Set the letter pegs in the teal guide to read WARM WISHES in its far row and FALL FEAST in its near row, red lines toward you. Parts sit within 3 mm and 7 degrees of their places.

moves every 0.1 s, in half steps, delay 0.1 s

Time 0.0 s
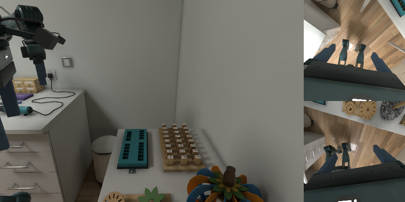C521 R442538314500600500550500413110e400508256 L399541410500600499549499413110e336500448

hold
B502500497
B507499488
B514497476
B522496464
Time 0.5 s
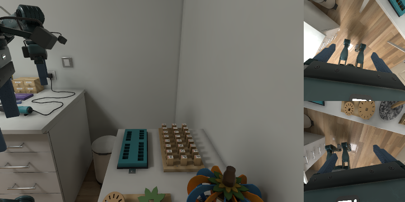C521 R444538309500600500545499411110e399508254 L406541407500600499545499411110e343500448

B528495453
B533494444
B538492437
B542491431
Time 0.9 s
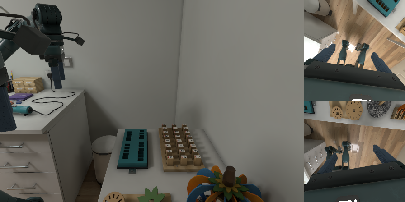C521 R449538294500600500532499405110e397508246 L426541397500600499531499405110e373500447

B544490426
B545490423
B545490423
B545490425
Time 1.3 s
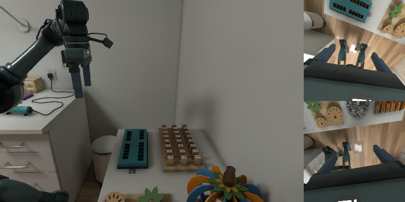C521 R453538270500600500509500400110e391508235 L455541375499600499508499400110e413500436

B543491428
B539492433
B535493441
B530494450
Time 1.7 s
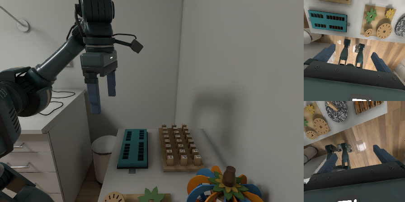C521 R452538248500600500488500401110e384508226 L475541351499600499488499401110e447500419

B524495459
B517497470
B511498482
B504499493
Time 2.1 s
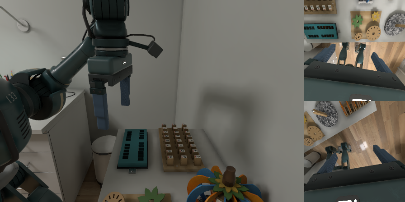C521 R450538238500600500479500402110e380508223 L482541338499600500478499402110e461500408

hold
hold
hold
hold
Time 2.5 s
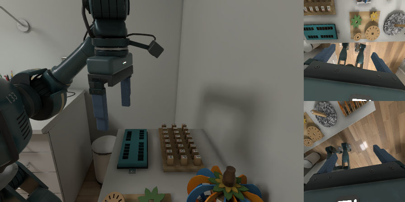C521 R450538238500600500479500402110e380508223 L482541338499600499478499402110e461500408

hold
L500500500500500500460
L504504504500494500460
L508508510500488500460
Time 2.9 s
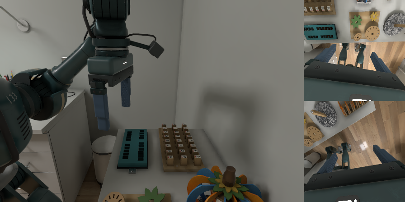C521 R450538238500600500479500402110e380508223 L483542338499600499481499402092e461500408

L513516519500480500460
L519522523500474500460
L525526529500468500460
L527528531500464500462
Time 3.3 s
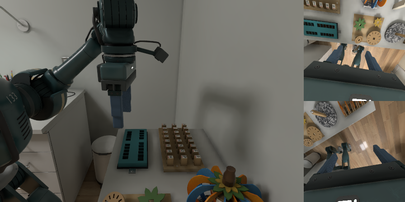C521 R450538238500600500479500402110e380508223 L487547344499600499502499400056e462502413

L527528533500462500500
L527528531500464500500e497504524
L527528531500464500500
L527528531500462498500
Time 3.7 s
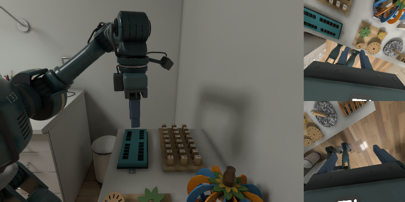C521 R450538238500600500479500402110e380508223 L493553351499600499530499405032e462503418

L527528533500462498500
L527528533500464500500
L525528533500464500500
L527528533500464500500
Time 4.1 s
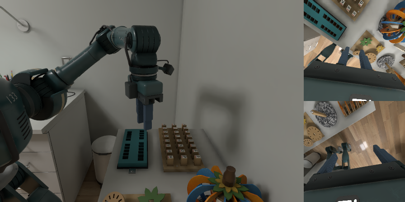C521 R450538238500600500479500402110e380508223 L498559357500600499553499415032e462506423

L527528531500464500500e497504514
L527528531500462500500
L527528531500462500500
L527530533500464500500
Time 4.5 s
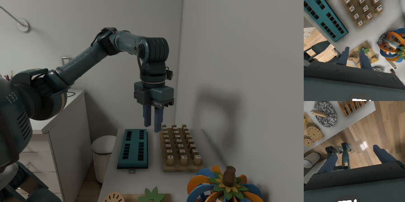C521 R450538238500600500479500402110e380508223 L504565364500600499574500433032e462507426

L527530533500464500500
L527528531500462498500
L527528531502462498500
L525530531500464500500e507524516
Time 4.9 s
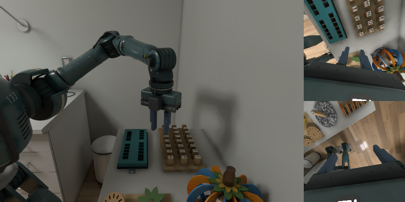C521 R450538238500600500479500402110e380508223 L510572372500600500592500460032e462510429

L527530533500464500500e507526518
L527530533500464500500e506520512
L527528531500464500500e506520512
L525528529500464500500e509528514
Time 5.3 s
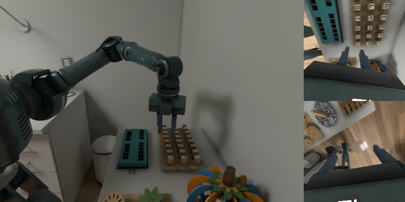C521 R450538238500600500479500402110e380508223 L516579379500600500599500486032e464515432

L523526527500468498500e508524512
L517522523500474500500
L511512514500484500500
L508506508500492500500
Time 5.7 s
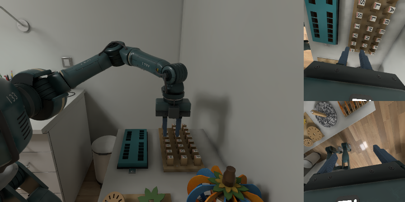C521 R450538238500600500479500402110e380508223 L519583384500600500600500503032e465519434

L504504504500496500500
hold
hold
hold
L498514496
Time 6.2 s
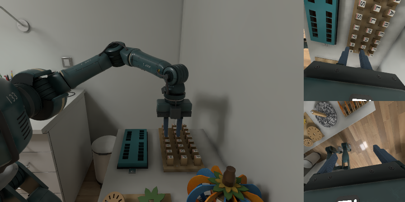C521 R450538238500600500479500402110e380508223 L519583384500600500600500504032e465519434

L496530492
L494548490498500500500
L494554488
L496544492e510528502
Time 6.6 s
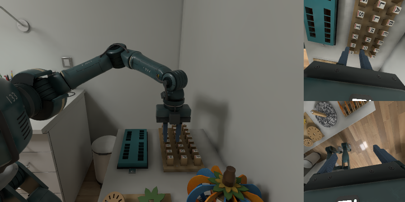C521 R450538238500600500479499402110e380508223 L518592382500600499600500504032e467523434

L496528494e508524504
L498514498
L500504500
hold
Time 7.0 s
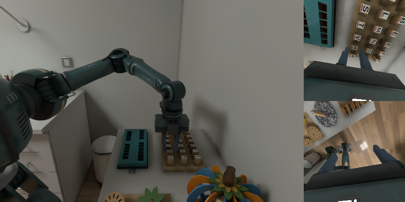C521 R450538238500600500479500402110e380508223 L518596381500600499600500504032e468526434

hold
L500510504498502502500
L500520506
L500524506500502500500
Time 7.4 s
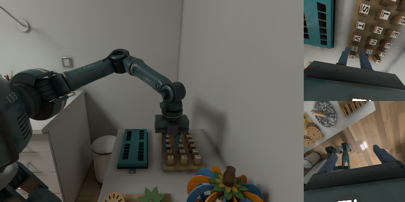C521 R450538238500600500479499402110e380508223 L518599382499600498600501503032e468527435

L498524502500502500495
L498518500
L500510500
hold
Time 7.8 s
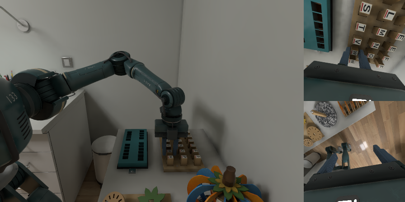C521 R450538238500600500479500402110e380508223 L518602382499600498600501503027e468529435

hold
L500500500500500500485
hold
hold
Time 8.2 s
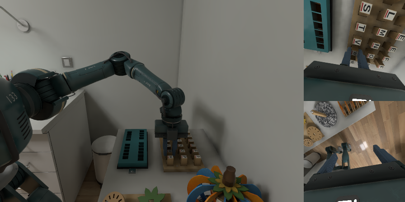C521 R450538238500600500479500402110e380508223 L518602382499600498600501503019e468529435

hold
L500498500500500500491
L500484500
L500466500
L498440504
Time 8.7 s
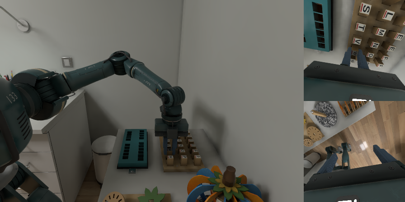C521 R450538238500600500479500402110e380508223 L518599382499600498600501503019e468528436

L494424512
L479438535500498500500
L462462563502498500500
L451484584e443502574
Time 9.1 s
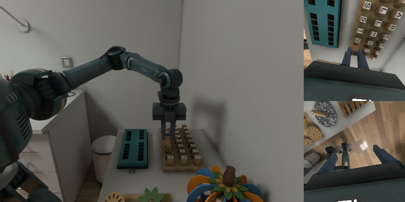C521 R450538238500600500479500402110e380508223 L512586392500600498600500503019e461524444

L447496592
L442500594500498500500e433542584
L442500594e429554579
L447502592502498500500
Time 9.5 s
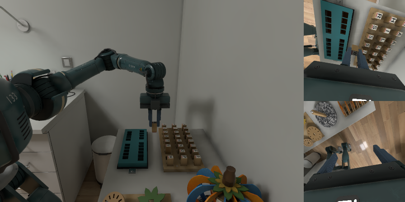C521 R450538238500600500479500402110e380508223 L500586409500600497600500504019e446531461

L451504586
L459512569
L470520549
L483530529
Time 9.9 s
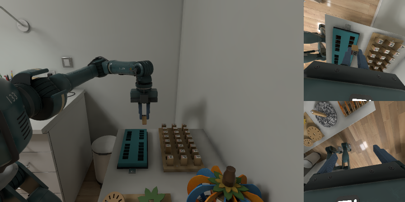C521 R450538238500600500479500402110e380508223 L491589425500600498600500505019e433542471

L491534514
L498530506
L500522502
L500514500
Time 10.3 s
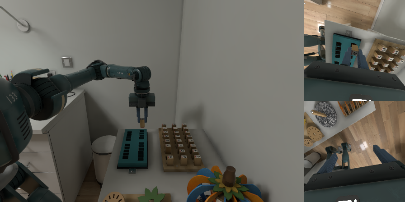C521 R450538238500600500479500402110e380508223 L490595426500600498600501504019e431545472

L500506500
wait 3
L498502498
L494504496498500500500
L494506496
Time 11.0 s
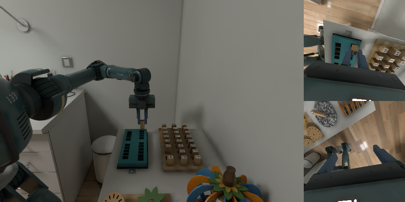C521 R450538238500600500479500402110e380508223 L490596426500600498600500505019e431545472

L496508498498500500500
L500510500
L500510500
L500510500
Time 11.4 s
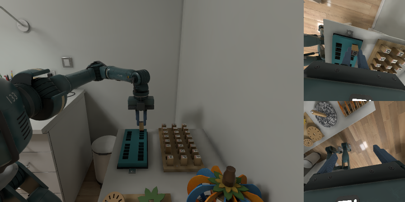C521 R450538238500600500479500402110e380508223 L489597425500600497600501505019e430546472

L500510500
L500510500
L500512500
L500514500
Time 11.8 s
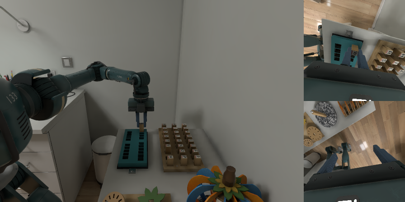C521 R450538238500600500479500402110e380508223 L489599425500600497600500504019e430546472

L500512500
L500510500
L500510500
L500510502
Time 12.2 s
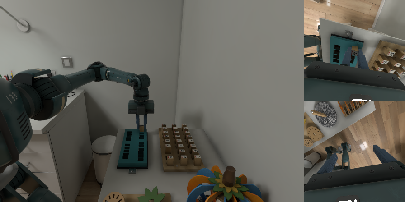C521 R450538238500600500479500402110e380508223 L489602425500600497600500505019e430546472

hold
hold
hold
L500500500
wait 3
L500500500500500500510
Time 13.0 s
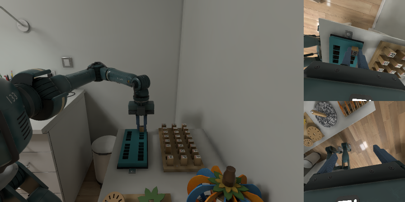C521 R450538238500600500479500402110e380508223 L489602425500600497600500505019e430546472

hold
hold
hold
L500496500500500500503
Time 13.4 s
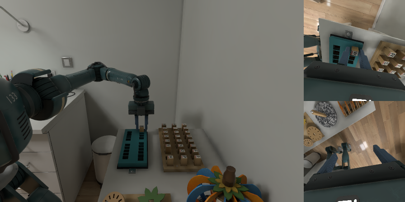C521 R450538238500600500479500402110e380508223 L489603425500600497600500505029e430546472

L498486502
L502474502
L510462500
L526462499
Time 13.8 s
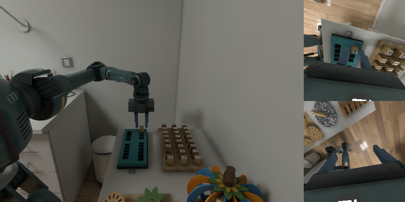C521 R450538238500600500479499402110e380508223 L490597425500600497600500505032e431545472

L552474496
L578488495
L596498494
L604500494500502500500e574456445
